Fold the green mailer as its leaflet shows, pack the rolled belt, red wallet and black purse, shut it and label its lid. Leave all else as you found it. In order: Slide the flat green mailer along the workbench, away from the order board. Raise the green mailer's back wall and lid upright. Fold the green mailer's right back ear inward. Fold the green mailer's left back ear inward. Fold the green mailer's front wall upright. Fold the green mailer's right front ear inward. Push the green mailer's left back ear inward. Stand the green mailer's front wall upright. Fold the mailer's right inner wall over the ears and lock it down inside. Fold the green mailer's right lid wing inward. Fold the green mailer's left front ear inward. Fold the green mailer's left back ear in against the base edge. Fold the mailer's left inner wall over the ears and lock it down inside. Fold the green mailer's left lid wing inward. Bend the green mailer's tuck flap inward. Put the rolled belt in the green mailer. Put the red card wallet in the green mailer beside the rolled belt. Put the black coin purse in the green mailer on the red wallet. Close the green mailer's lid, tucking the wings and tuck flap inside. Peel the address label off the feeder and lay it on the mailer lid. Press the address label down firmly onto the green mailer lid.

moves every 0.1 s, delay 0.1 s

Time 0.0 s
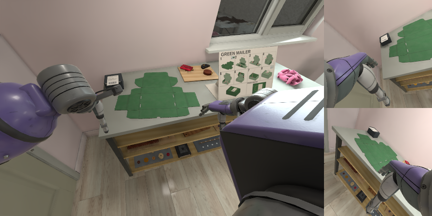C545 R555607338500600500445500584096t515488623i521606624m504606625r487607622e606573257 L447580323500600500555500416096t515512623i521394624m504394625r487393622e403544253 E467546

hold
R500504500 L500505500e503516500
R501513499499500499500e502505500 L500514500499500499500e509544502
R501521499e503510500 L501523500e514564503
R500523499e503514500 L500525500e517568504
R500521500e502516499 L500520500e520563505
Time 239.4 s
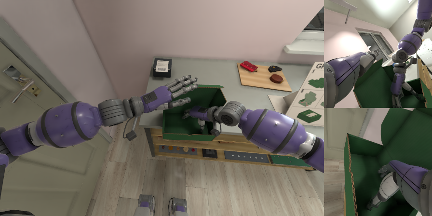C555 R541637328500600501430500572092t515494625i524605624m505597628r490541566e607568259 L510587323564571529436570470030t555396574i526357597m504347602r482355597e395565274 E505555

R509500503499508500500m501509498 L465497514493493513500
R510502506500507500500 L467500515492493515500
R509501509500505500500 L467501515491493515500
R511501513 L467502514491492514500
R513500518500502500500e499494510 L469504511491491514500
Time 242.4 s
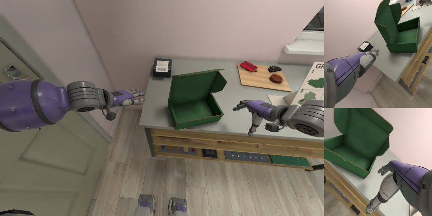C555 R588610315500600500494500600096t516487623i523606624m507606626r490541566e626534231 L464610328500600500450500414030t555396574i526357597m504347602r482355597e385545274 E505555

R525500483499519500500
R524500483500519500500
R525500483500520500500
R525499483500520500500
R525500483500519500500
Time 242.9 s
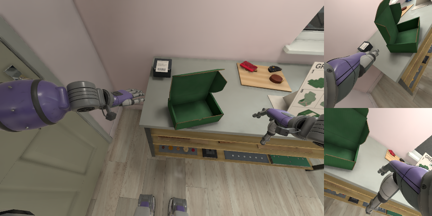C555 R601610306500600500530500595096t516488623i523606624m507606626r490541566e626524226 L464610328500600500450500414030t555396574i526357597m504347602r482355597e385545274 E505555

R524500483500519500500
R522499484500518500500
R519499487499515500500
R514500491499511500500
R507500495e499501497
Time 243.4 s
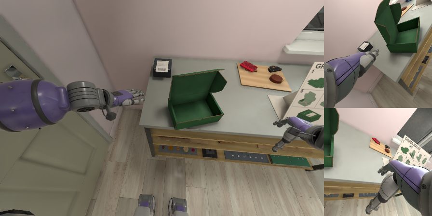C555 R612610299500600500556500583096t516487623i523606624m507606626r490541566e626518223 L464610328500600500450500414030t555396574i526357597m504347602r482355597e385545274 E505555

R503500498500502500500
hold
hold
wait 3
L500500499
hold
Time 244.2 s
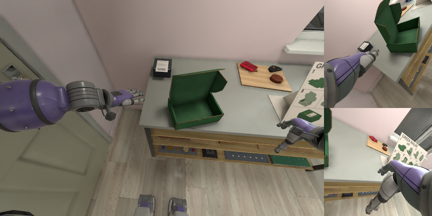C555 R612609298500600500558500582096t516487623i523606624m507606626r490541566e626518221 L464610328500600500450500414030t555396574i526357597m504347602r482355597e385545274 E505555

hold
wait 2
Rm499500500r500498505
Ri498500500r500501525
Rm498500500r498527550
Rr498554549
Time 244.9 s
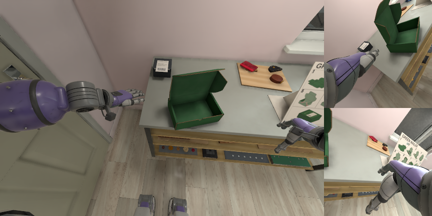C555 R612609298500600500558500582096t516487623i522606624m505606626r489542593e626518222 L464610327500600500450500414030t555396574i526357597m504347602r482355597e385545274 E505555

Ri499500500r497563529
Rr500538508
Rr500517499
Rr501508499
Rr500506499 B500499501
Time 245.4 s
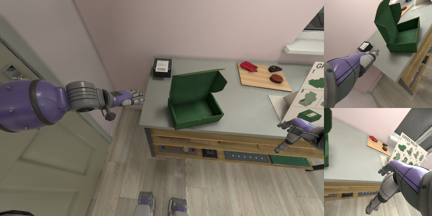C555 R612609298500600500558500582096t515487623i521606624m504606626r487603622e626518222 L464610327500600500450500414030t555396574i526357597m504347602r482355597e385545274 E505555

B499498502
L500500500 B498496505
B497493508
B496491511
B495489513
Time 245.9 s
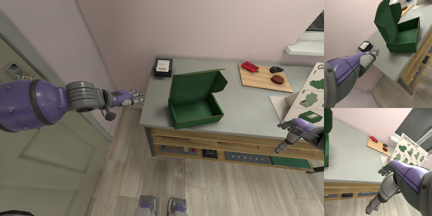C555 R612609298500600500558500582096t515487623i521606624m504606626r487606622e626518221 L464610327500600500450500414030t555396574i526357597m504347602r482355597e385545274 E505555

B495487516
B494484519
B493482522
B492480523
B491478525
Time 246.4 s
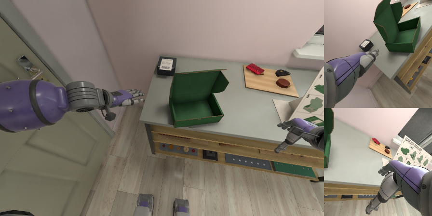C555 R612609298500600500558500582096t515487623i521606624m504606626r487606622e626518221 L464610327500600500450500414030t555396574i526357597m504347602r482355597e385545274 E505555

B490476528
B490474531
B489473533
B489471534
B488469537
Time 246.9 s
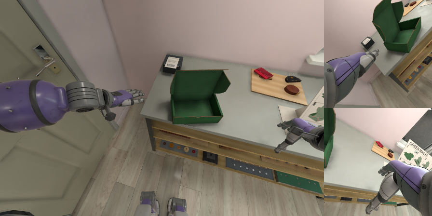C555 R612609298500600500558500582096t515487623i521606624m504606626r487606622e626518221 L464610327500600500450500414030t555396574i526357597m504347602r482355597e385545274 E505555

B487467539
B487467539
B486465542
B486463544
B485462545
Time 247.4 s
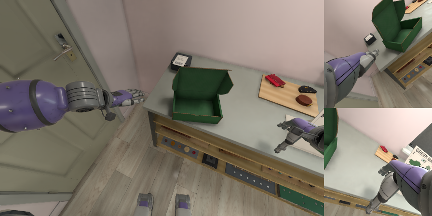C555 R612609298500600500558500582096t515487623i521606624m504606626r487606622e626518221 L464610327500600500450500414030t555396574i526357597m504347602r482355597e386545274 E505555

B485461545
B485461546
B485459548
B485459549
B484458549
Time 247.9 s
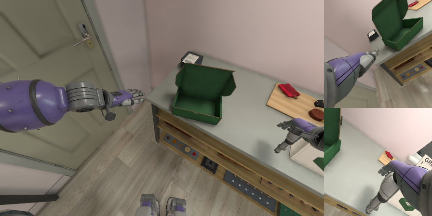C555 R612609298500600500558500582096t515487623i521606624m504606626r487606622e626518222 L464610328500600500450500414030t555396574i526357597m504347602r482355597e385545274 E505555

B484458549
B484459549
B484459549
B484458550
B484457550
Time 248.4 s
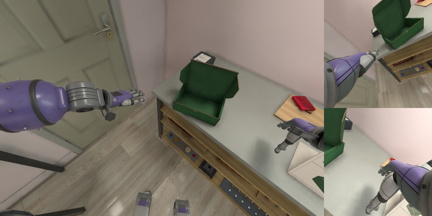C555 R612609298500600500558500582096t515487623i521606624m504606626r487606622e626518221 L464610328500600500450500414030t555396574i526357597m504347602r482355597e385545274 E505555

B485458549
B485459548
B485460548
B485461546
B485461547
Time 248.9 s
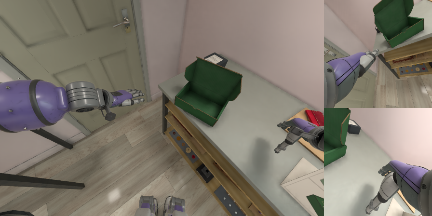C555 R612609298500600500558500582096t515487623i521606624m504606626r487606622e626518221 L464610327500600500450500414030t555396574i526357597m504347602r482355597e385545274 E505555

B485462545
B486463543
B486464542
B487466541
B487467540
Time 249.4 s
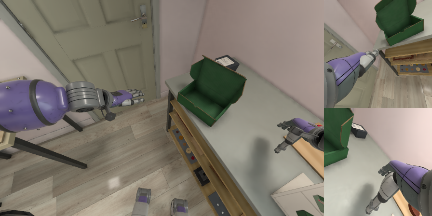C555 R612609298500600500558500582096t515487623i521606624m504606626r487606622e626518222 L464610328500600500450500414030t555396574i526357597m504347602r482355597e385545274 E505555

B487468538
B488470535
B489472533
B490473532
B490475530
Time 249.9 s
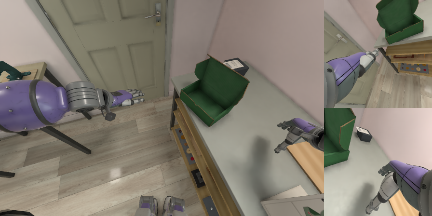C555 R612609298500600500558500582096t515487623i521606624m504606626r487606622e626518222 L464610328500600500450500414030t555396574i526357597m504347602r482355597e385545274 E505555

B490477527
B491480524
B493481522
B494484520
B494486517
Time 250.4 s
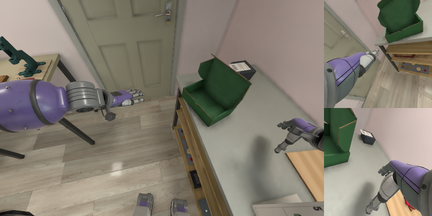C555 R612609298500600500558500582096t515487623i521606624m504606626r487606622e626518222 L464610328500600500450500414030t555396574i526357597m504347602r482355597e385545274 E505555

B495488514
B496490511
B497492509
B498495507
B499497504
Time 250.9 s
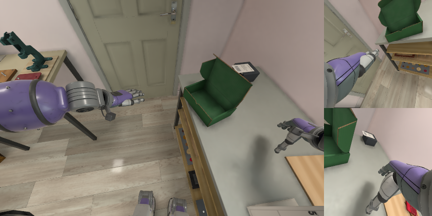C555 R612609298499600500558500582096t515487623i521606624m504606626r487606622e625518222 L464610328500600500450500414030t555396574i526357597m504347602r482355597e385545274 E505555

hold
hold
hold
E496499
E477496
E446492
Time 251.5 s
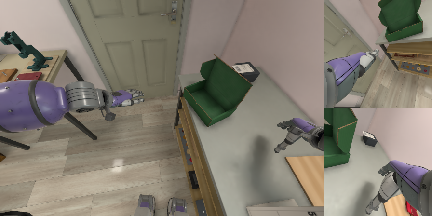C555 R611609300500600500556500583096t515487623i521606624m504606626r487606622e626518224 L462610327500600500452500412030t555396574i526357597m504347602r482355597e384545271 E504555

E412488
E382484
E364481
E359480
E368482
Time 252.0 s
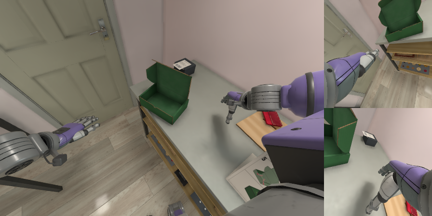C550 R556611350500600500500500600096t515487623i521606624m504606626r487606622e611519295 L418611288500600500509500400030t555396574i526357597m504347602r482355597e385546199 E470550

E392485
E425490
hold
hold
hold
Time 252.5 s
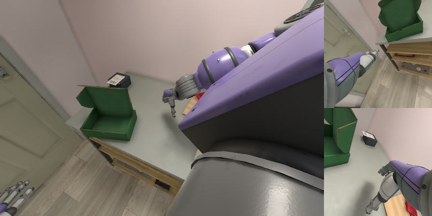C547 R507611362500600500461500592096t515487623i521606624m504606626r487606622e579520332 L404612251500600500547500412030t555396574i526357597m504347602r482355597e408547156 E447547

hold
hold
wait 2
R508499509500497500500t500505502r500496500
R517498519500495500500t500510503i500497501m500498500
R527498529500492500500t500503501i500498501r500499500
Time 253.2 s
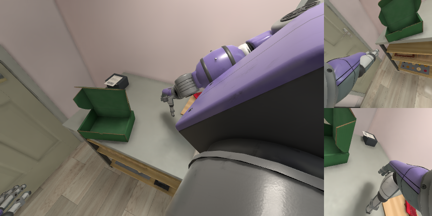C547 R510611366500600500457500590096t515491624i521605624m504606626r487603622e580517332 L403612251500600500547500412030t555396574i526357597m504347602r482355597e408547155 E447547

R532498534500490500500t500504501i500496501m500497500r500500499
R536497538500489500500t500512502i500491502m500494500
R537496535500489500500t500522503i500487503m500492501r500499500
R541496529501487500500t499495499i500505499m499500500
R545497520501485500500
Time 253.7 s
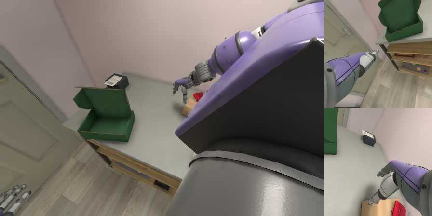C547 R529610383500600500439500580072t515507627i521591628m504598626r487603622e579506329 L403612251500600500547500412030t555396574i526357597m504347602r482355597e408547155 E447547

R549498506500483500500m500504499
R551499494500482500500
R550500487500483501500
R550501484500483501500
R550500484499483500500
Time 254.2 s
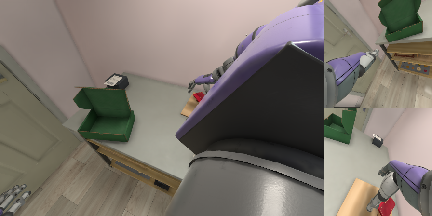C547 R556609381500600501418499557095t515492624i521601626m504602625r487603622e582503326 L403612251500600500547500412030t555396574i526357597m504347602r482355597e408547155 E447547

R548501484499483500500
R547504484500484500500
R545509484500484500500
R538517483499486499500
R533524483499487499500
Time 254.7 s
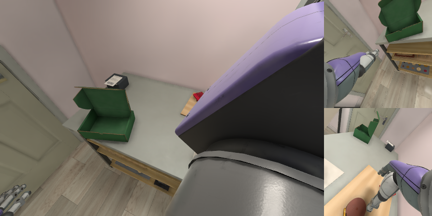C547 R580613373500600500405500530095t515492624i521601626m504602625r487603622e584510326 L403612251500600500547500412030t555396574i526357597m504347602r482355597e408547155 E447547

R524524486500490500500
R516520490500494500500
R508512494500497499500
hold
hold
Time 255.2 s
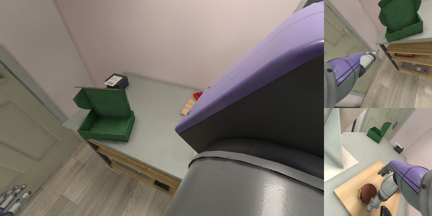C547 R588621368500600500402500520095t515492624i521601626m504602625r487603622e584519329 L403612250500600500547500412030t555396574i526357597m504347602r482355597e408547155 E447547

hold
R502513500
R504526499
R503532499
R502530500500500500500
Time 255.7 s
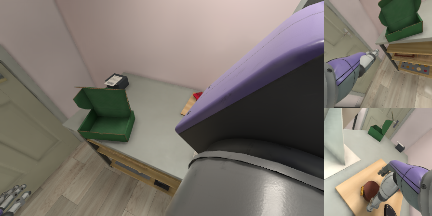C547 R589630368500600500402500520095t515492624i521601626m504602625r487603622e581527331 L403612251500600500547500412030t555396574i526357597m504347602r482355597e408547155 E447547

R501527499
R500522499
R500513500
hold
hold
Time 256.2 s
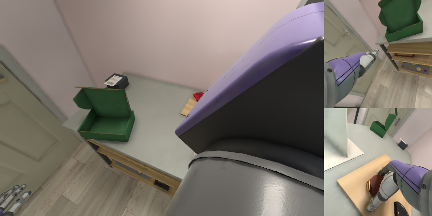C547 R589639368500600500402500520095t515492624i521601626m504603625r487603622e578538333 L403612251500600500547500412030t555396574i526357597m504347602r482355597e408547155 E447547

hold
hold
Rm499500500
hold
R501500500
Rm500500501
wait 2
Rt500506500i500499499m500496499r500495500
Rm500496499
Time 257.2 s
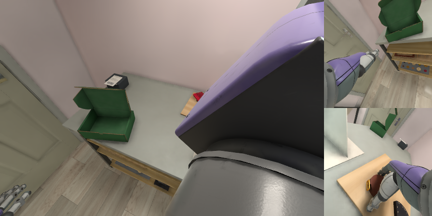C547 R589639368500600500402500520095t515492624i521601626m504602626r487603622e578538333 L403612251500600500547500412030t555396574i526357597m504347602r482355597e408547155 E447547

Ri500499499
Rt500505500i500502499m500494500r500495500
Rt500506500r500495500
R500500501i500504498m500494500r500495500
Rt500505500i500508498m500495500r500495500
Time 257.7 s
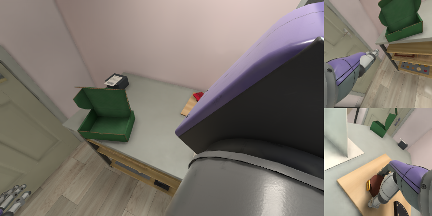C547 R589639368500600500402500520079t515501624i521596627m504594625r488594622e578538333 L403612251500600500547500412030t555396574i526357597m504347602r482355597e408547155 E447547

Rt500505500m500495500r500495500
Rt500505500m500495500r500495500
Rt500505500m500495500r500495500
Rt500505500m500495500r500495500
Rt500504500m500495500r500495500
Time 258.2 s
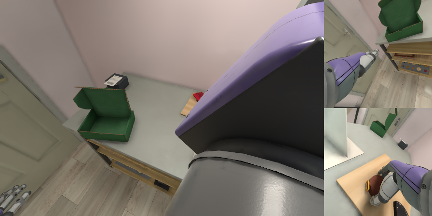C547 R589639368500600500402500520073t515508624i521603625m504588625r488587622e578538333 L403612251500600500547500412030t555396574i526357597m504347602r482355597e408547155 E447547

Rt500504500m500495500r500495500
Rt500504500m500495500r500495500
Rt500504500m500495500r500495500
Rt500504500m500495500r500495500
Rt500504500r500495500
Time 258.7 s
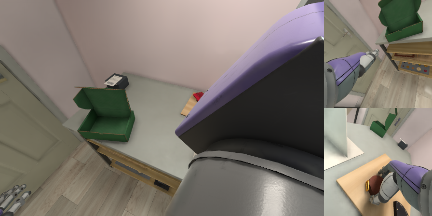C547 R589639368500600500402500520069t515510624i521604625m504584625r488579622e578538333 L403612251500600500547500412030t555396574i526357597m504347602r482355597e408547155 E447547

Rm500495500r500495500
Rm500495500r500495500
Rt500499500r500495500
Rm501495500r500494500
Rm501495500r500494500
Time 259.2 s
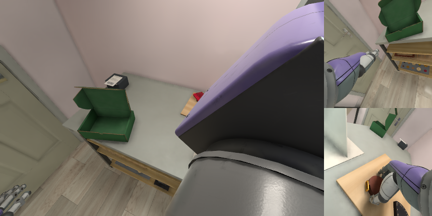C547 R589639368500600500402500520070t516508624i521604625m503582625r487575622e578538333 L403612251500600500547500412030t555396574i526357597m504347602r482355597e408547155 E447547

Rt499500500m501495500r500494499
Rm500495500r500493499
Rt499501500m500494500r500493499
Rt499501500m500494500
Rm500494500r500494500
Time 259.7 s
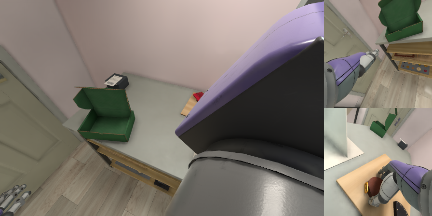C547 R589638368500600500402500520071t516504624i521604625m504577626r487569622e578538333 L403612251500600500547500412030t555396574i526357597m504347602r482355597e408547155 E447547

Rm500494499r501494500
Rt499502500m500494499r501493499
Rm500494499r501492499
Rm500494500r500492499
Rr500498499
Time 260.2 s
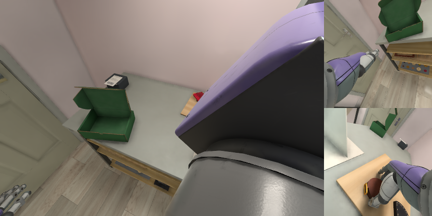C547 R589639368500600500402500520072t516501624i521604625m504572625r487564623e578538333 L403612251500600500547500412030t555396574i526357597m504347602r482355597e408547155 E447547

Rm500494500
Rt499503500m500493499
hold
Rm501497499r500502500
Rt499508501i500498501m501497499r500516500
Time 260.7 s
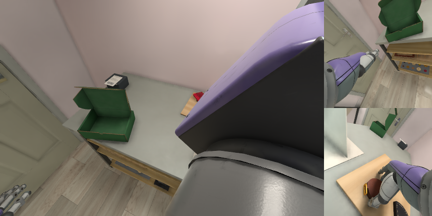C547 R589638368500600500402500520071t516500624i521604625m503570626r487564622e578538333 L403612251500600500547500412030t555396574i526357597m504347602r482355597e408547155 E447547

Rt499513500i500495501m501495498
Rt500516501i500494502m500494498
Rt500515500m500493498
R500495499t500514500i500496501m500492498r500498499
R500485500r500498499
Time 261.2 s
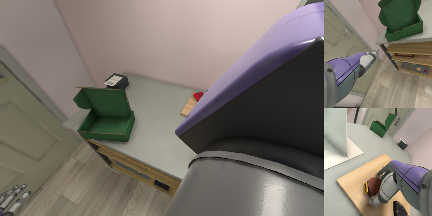C547 R589638368500600500402500520063t516506625i521598627m504571626r487580622e578537333 L403612251500600500547500412030t555396574i526357597m504347602r482355597e408547155 E447547

R500474501
R499466500m501490497r500499500
R495463502500502500500
R488462507500507500500t499511499
R479466511500512500500r500499500
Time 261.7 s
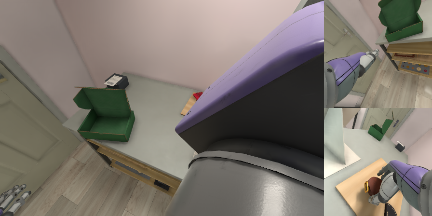C547 R588623368500600501403500522061t517508625i521595627m504571626r487577621e584518328 L403612251500600500547500412030t555396574i526357597m504347602r482355597e408547155 E447547

R470473513499516501500i500499500
R463481514499518501500t499512500m500489498r500499500
R461490513500518501500i500499500r500499500
R458495512500519501500i500499500
R458497511500519500500t499512499r500499500
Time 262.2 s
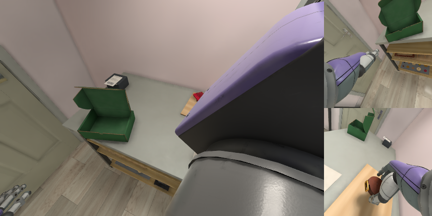C547 R570612375500600500414500551059t517509625i521594627m503572628r487576621e584504324 L403612251500600500547500412030t555396574i526357597m504347602r482355597e408547155 E447547

R458497510500519500500m501488496
R457497511501520500500r500499500
R458498511501520500500i500499499
R458499511500519500500r500499500
R457499510500519500500t499512499
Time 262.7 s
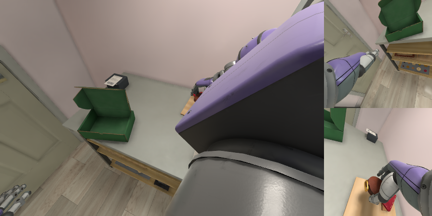C547 R547611381500600500438500578057t517510624i520592627m504571627r487575621e586507323 L403612251500600500547500412030t555396574i526357597m504347602r482355597e408547155 E447547

R457498510500519500500m501487496r500499500
R455498503500519500500t499513499i500499500
R454500491500518499500r500499500
R455502478501516499500
R458504468501513500500m500487496
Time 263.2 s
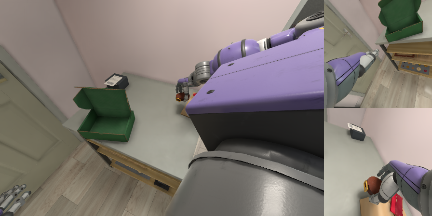C547 R523611381500600499468501595056t517510624i520591626m504571627r487574621e585521328 L403612250500600500547500412030t555396574i526357597m504347602r482355597e408547155 E447547

R460505461501511500500r500499500
R463506460500509500500
R462506459500509500500
R463506460500509500500r500499500
R462506460499509500500
